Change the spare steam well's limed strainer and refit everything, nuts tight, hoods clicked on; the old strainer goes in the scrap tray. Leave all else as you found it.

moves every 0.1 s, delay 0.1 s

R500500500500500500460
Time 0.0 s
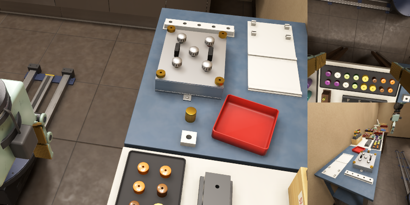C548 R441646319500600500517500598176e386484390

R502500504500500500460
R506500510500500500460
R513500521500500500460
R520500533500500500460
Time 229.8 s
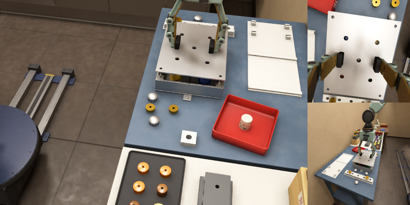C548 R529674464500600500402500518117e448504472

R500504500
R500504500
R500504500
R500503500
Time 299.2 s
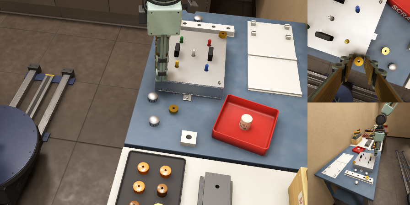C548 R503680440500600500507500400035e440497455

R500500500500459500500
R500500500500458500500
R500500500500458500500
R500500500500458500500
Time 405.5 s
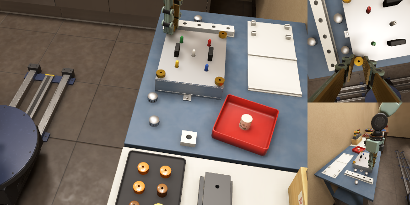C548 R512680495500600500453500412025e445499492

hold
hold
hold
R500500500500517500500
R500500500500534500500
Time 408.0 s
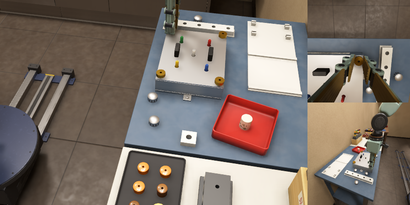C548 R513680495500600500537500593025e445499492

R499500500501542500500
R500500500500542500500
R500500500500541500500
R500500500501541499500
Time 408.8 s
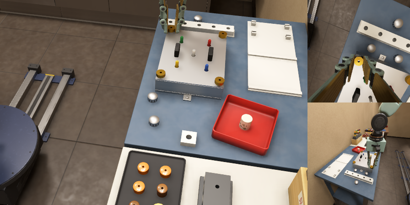C548 R512680495500600500600500498025e445499492

R500500500500542499500
R500500500500541500500
R500500500500541500500
R500500500500541500500
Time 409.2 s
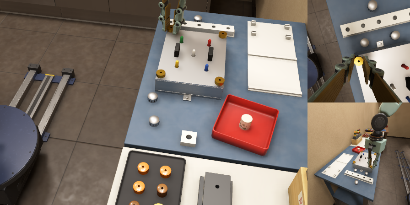C548 R512680495500600500581500442025e445499492

R500500500500541500500
R500500500500541500500
R500500500500531500500
R500500500500515500500
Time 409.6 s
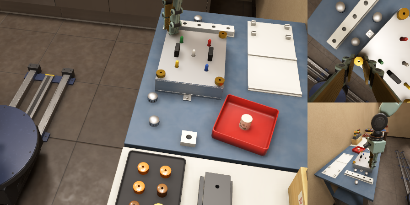C548 R512680495500600500531500405025e445499492

hold
hold
R500500500500500500510
hold
hold
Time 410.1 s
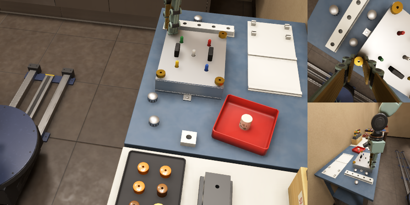C548 R512680495500600500528500404025e445499492

hold
R500500500500496500500
R500500500500481500500
R500500500500467500500
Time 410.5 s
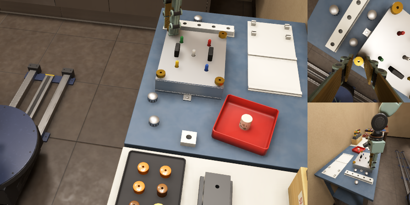C548 R512680495500600500530500405035e445499492

R500500500500459500500
R500500500500459500500
R500500500500459500500
R500500500500458500500
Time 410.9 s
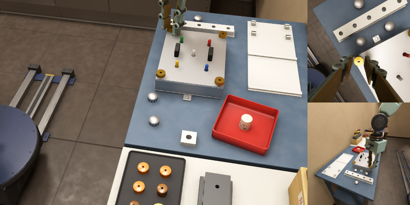C548 R512680495500600500574500433035e445499492

R500500500500458500500
R500500500500459500500
R500500500500460500500
R500500500500459500500
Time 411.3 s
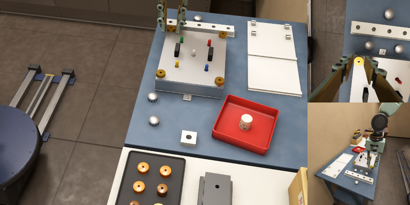C548 R512680495500600500599500487035e445499492

R500500500500459500500
R500500500500458500500
R500500500500459500500
R500500500500459500500
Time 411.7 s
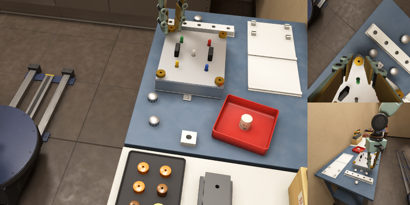C548 R512680495500600500589500546035e445499492

R500500500500459500500
R500500500500459500500
R500500500500459500500
R500500500500459500500
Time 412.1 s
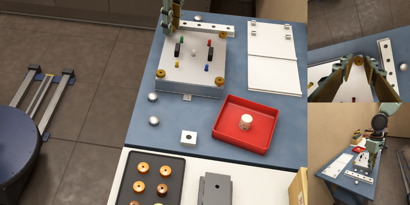C548 R512680495500600500547500588035e445499492

R500501500499459500500
R500501500499459500500
R500500500500458500500
R500499500500458500500
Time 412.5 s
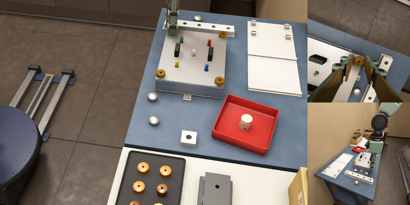C548 R512681495500600500489500599035e445499492

R500500500500459500500
R500500500500459500500
R500500500500459500500
R500500500500459500500
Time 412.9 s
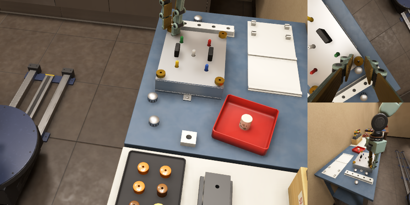C548 R512680495500600500434500575035e445499492

R500500500500459500500
R500500500500459500500
R500500500500459500500
R500500500500459500500
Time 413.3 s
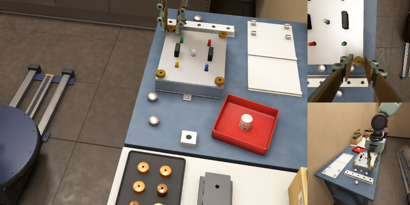C548 R512680495500600500403500524035e445499492

R500500500500458500500
R500500500500459500500
R500500500500459500500
R500501500500459500500
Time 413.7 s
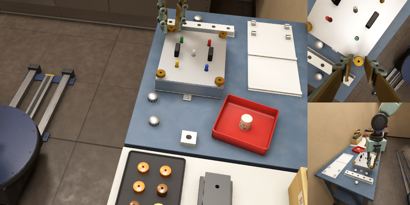C548 R512680495500600500406500465035e445499492

R500500500500459499500
R500500500500459499479
R500500500500471500500
R500500500500487500500
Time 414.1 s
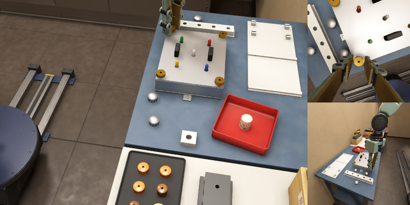C548 R512680495501600500443501418035e445499492

R500500500
R500500500500500500500
hold
hold
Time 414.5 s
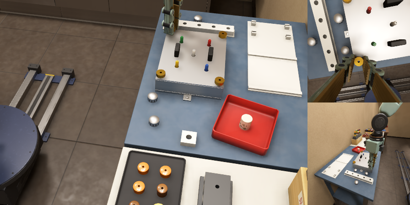C548 R512680495500600500453500412025e445499492

hold
R500500500500517500500
R500500500500534500500
R500500500500542500500
R500500500500542500500
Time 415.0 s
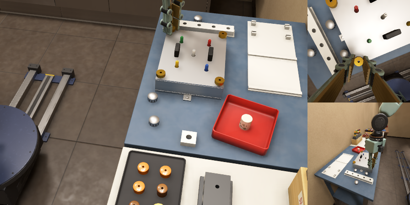C548 R512680495500600500428500431025e445499492

R500500500500542500500
R500500500500542500500
R500500500500542500500
R500500500501542500500
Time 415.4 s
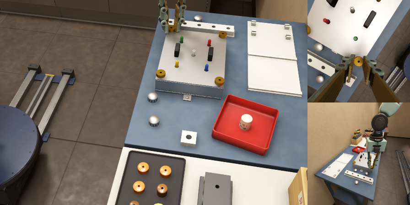C548 R512680495500600500401500485025e445499492

R500500500501542500500
R500500500500542500500
R500500500500542500500
R500500500500542500500
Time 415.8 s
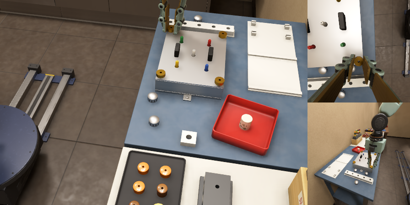C548 R512681495500600500414500552025e445499492

R500500500500542500500
R500500500501542500500
R500500500500542500500
R500500500500542500500
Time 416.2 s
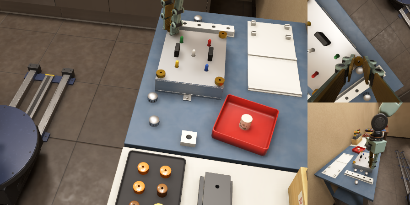C548 R512681495500600500460500591025e445499492

R500500500501542500500
R500500500500541500500
R500500500500541500500
R500500500501542499500
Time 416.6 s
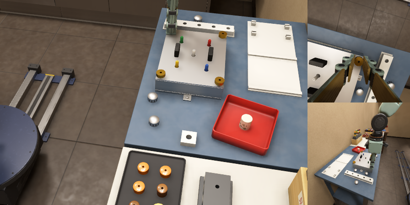C548 R512681495500600500511500599025e445499492

R500500500500542499500
R500500500500542500500
R500500500501542500500
R500500500501542500500
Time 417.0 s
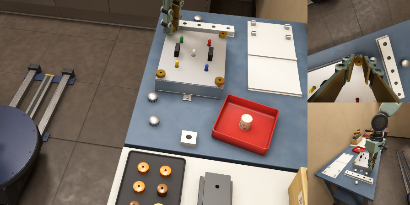C548 R512681495500600500572500569025e445499492

R500500500501542500500
R500500500501541500500
R500500500501533500500
R500500500501523500500
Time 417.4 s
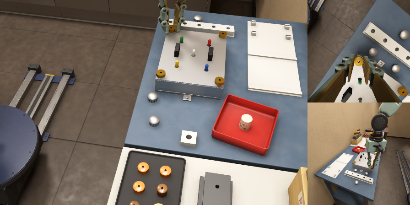C548 R512681495500600500597500524025e445499492

R500500500500517500500
R500500500500516500500
R500500500500516500500
R500500500500517500500
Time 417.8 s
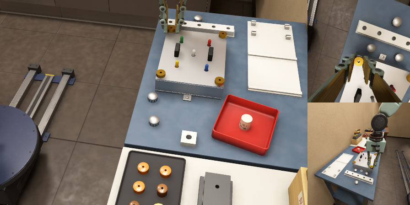C548 R512681495500600500600500498025e445499492

R500500500500517500500
R500500500500516500500
R500500500500516500500
R500500500500516500500
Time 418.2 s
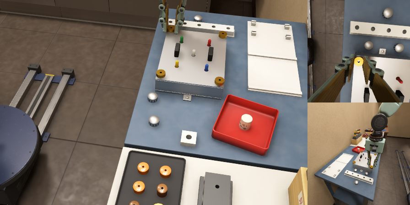C548 R512681495500600500597500475025e445499492

R500500500500513500500
R500500500500509500500
R500500500500507500500
R500500500500499500500
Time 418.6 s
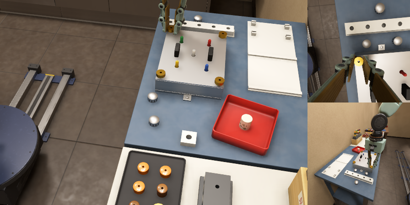C548 R512681495500600500592500460025e445499492

hold
hold
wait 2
R500500500500499500513
hold
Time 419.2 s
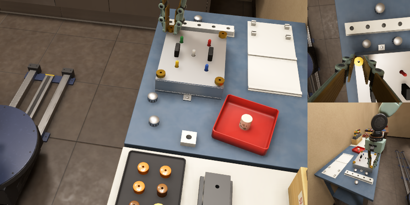C548 R512681495500600500592500461025e445499492

hold
hold
hold
hold
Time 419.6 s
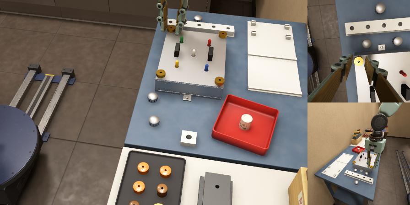C548 R512681495500600500592500461038e445499492

hold
R500496500500499500504
R500492500
R501486501501498500500
R503482503501496500500
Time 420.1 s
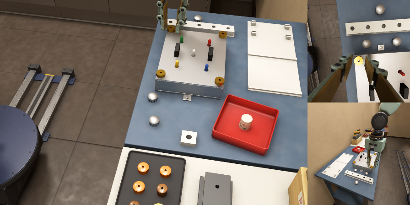C548 R512678495500600500593500462042e444498492

R510483510500494500500
R517489517500493500500
R520503519499493500500
R517514515500494500500
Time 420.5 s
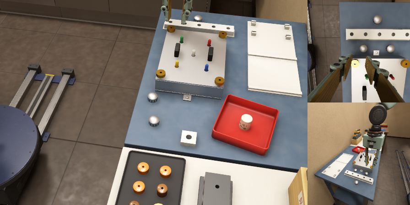C548 R517673500500600500596500471042e443496494

R512524511500493500500
R508530507500493500500
R504526504500494499500
R501517501501496498500
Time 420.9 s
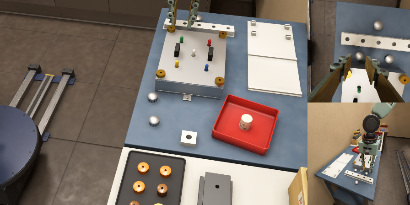C548 R522683504499600500598501480042e449505497

R499508500
hold
R500500500
hold
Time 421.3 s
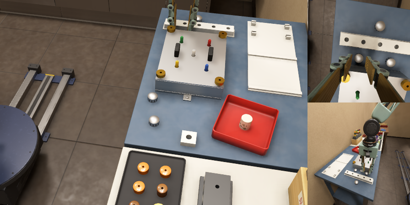C548 R522686504500600500598500483042e450508498

hold
hold
R500506500
R500512500
R501517500
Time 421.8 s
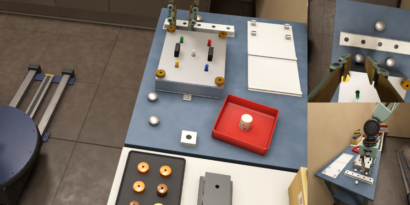C548 R522686504500600501598500483042e450508497

R501516500
R500512500
R499508500
R500503500
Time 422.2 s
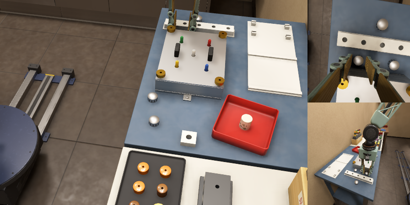C548 R522693504500600501598500483042e453513498

R500501500
hold
R500500500500500500460
R500500500500500500460
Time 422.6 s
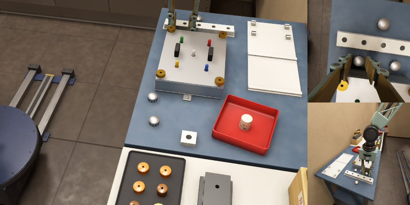C548 R522694504500600501598500483042e453513498

R500500500499500501460
hold
R500500500500500500500
hold
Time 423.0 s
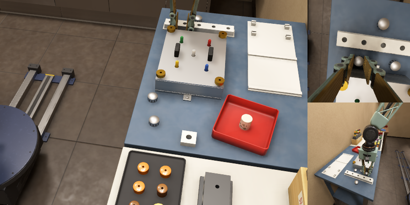C548 R522694504499600500598500483029e454514498

hold
hold
R500496500
R500492500
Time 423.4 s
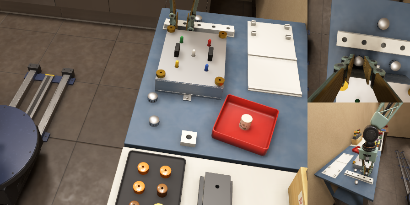C548 R522694504500600500598500483029e453514498

R500486500
R500481500
R500470497
R500460493
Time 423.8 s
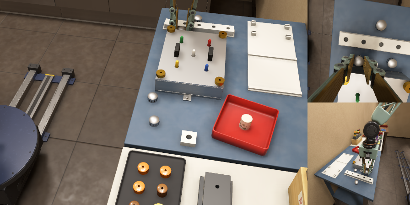C548 R522687504500600500598500483029e451510498

R499459485
R499466477
R498477467
R497485460
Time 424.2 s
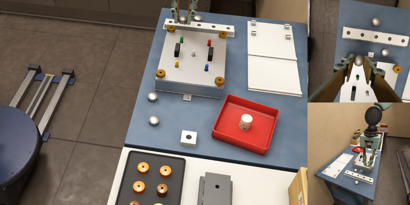C548 R522672496501600500598499483029e445499494

R497496461
R497504467
R498510480
R499511491
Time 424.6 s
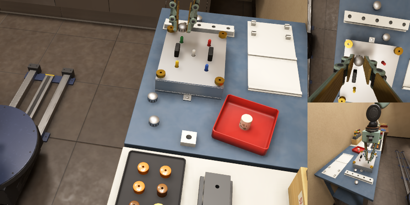C548 R520671481500600501598500482029e443496483

R500507498
hold
hold
hold
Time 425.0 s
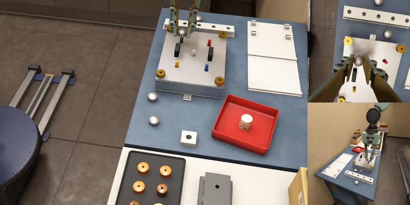C548 R520673480500600500598500483029e444498482

R500503500
R500506500
R500509500
R500509500
R500510500
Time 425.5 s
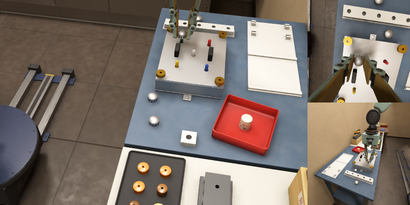C548 R520676480500600500598500483029e446500482

R500510500
R500508500
R500508500
R500508500
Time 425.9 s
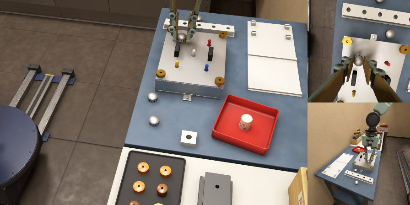C548 R520678480500600500598500483029e447501482

hold
hold
R500504500500501500513
R500500500
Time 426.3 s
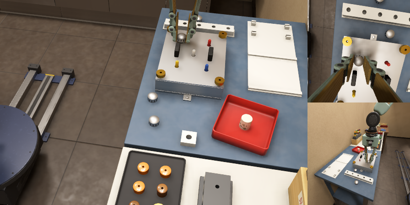C548 R520678480500600500598500482029e447501482

hold
hold
hold
hold
R500499500
